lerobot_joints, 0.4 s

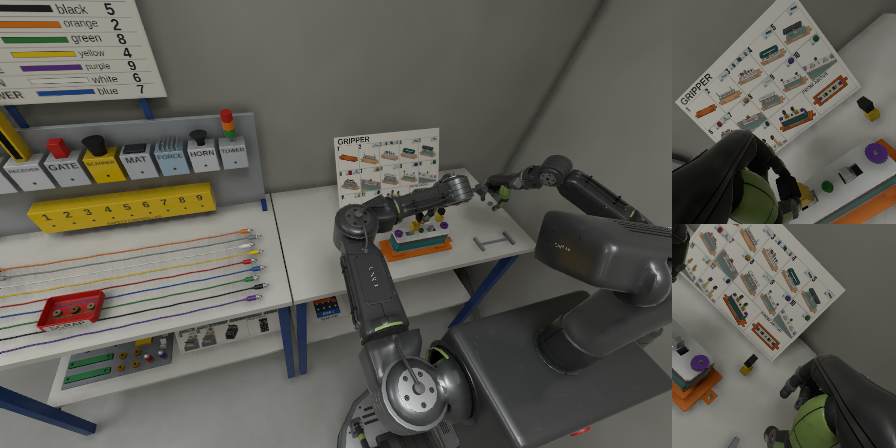R joints 81 71 -66 106 75 -73 25, 508 -345 183, -1 -2 -100, 99 15 -1, 22, tips 15 21 124, 15 73 125, 6 44 74, -10 40 66, -22 39 59. L joints 96 0 -89 82 59 -87 82, 521 -103 158, 0 2 -100, -100 1 0, 11, tips 16 -28 124, 16 -63 125, 7 -45 62, -10 -43 56, -22 -41 51. Torso joints 353. Base. Camera -38 390 815, 65 -24 -72, -28 -96 7
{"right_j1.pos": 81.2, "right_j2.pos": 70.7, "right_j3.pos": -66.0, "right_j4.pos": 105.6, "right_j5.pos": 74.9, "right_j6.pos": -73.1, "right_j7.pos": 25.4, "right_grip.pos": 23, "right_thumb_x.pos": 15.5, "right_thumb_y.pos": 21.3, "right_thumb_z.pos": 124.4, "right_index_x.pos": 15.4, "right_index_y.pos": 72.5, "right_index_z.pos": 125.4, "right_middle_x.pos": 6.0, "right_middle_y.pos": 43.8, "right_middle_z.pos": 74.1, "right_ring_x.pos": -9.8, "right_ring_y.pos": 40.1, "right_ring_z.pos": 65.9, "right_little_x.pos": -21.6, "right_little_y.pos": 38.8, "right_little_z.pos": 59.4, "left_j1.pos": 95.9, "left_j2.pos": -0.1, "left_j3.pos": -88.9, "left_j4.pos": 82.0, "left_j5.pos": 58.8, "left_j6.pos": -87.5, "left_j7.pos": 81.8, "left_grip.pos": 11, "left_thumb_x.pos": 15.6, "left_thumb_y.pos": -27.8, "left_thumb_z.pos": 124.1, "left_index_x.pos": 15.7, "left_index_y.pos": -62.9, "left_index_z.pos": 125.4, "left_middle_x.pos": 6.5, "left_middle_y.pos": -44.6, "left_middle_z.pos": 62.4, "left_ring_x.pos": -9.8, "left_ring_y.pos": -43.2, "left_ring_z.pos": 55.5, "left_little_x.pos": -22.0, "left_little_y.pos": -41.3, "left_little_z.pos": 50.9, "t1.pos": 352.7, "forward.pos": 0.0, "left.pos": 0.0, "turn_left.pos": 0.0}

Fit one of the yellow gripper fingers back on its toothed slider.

{"right_j1.pos": 81.2, "right_j2.pos": 70.7, "right_j3.pos": -66.0, "right_j4.pos": 105.6, "right_j5.pos": 74.9, "right_j6.pos": -73.1, "right_j7.pos": 25.4, "right_grip.pos": 23, "right_thumb_x.pos": 15.4, "right_thumb_y.pos": 21.9, "right_thumb_z.pos": 124.4, "right_index_x.pos": 15.3, "right_index_y.pos": 72.5, "right_index_z.pos": 125.4, "right_middle_x.pos": 6.0, "right_middle_y.pos": 43.9, "right_middle_z.pos": 74.1, "right_ring_x.pos": -9.8, "right_ring_y.pos": 40.1, "right_ring_z.pos": 66.0, "right_little_x.pos": -20.6, "right_little_y.pos": 38.9, "right_little_z.pos": 59.7, "left_j1.pos": 95.5, "left_j2.pos": -0.3, "left_j3.pos": -89.1, "left_j4.pos": 81.8, "left_j5.pos": 58.4, "left_j6.pos": -87.2, "left_j7.pos": 81.9, "left_grip.pos": 0, "left_thumb_x.pos": 16.8, "left_thumb_y.pos": -39.4, "left_thumb_z.pos": 120.8, "left_index_x.pos": 17.3, "left_index_y.pos": -51.4, "left_index_z.pos": 121.7, "left_middle_x.pos": 6.5, "left_middle_y.pos": -44.6, "left_middle_z.pos": 62.5, "left_ring_x.pos": -9.9, "left_ring_y.pos": -42.6, "left_ring_z.pos": 55.7, "left_little_x.pos": -21.6, "left_little_y.pos": -41.3, "left_little_z.pos": 50.9, "t1.pos": 352.7, "forward.pos": 0.0, "left.pos": 0.0, "turn_left.pos": 0.0}
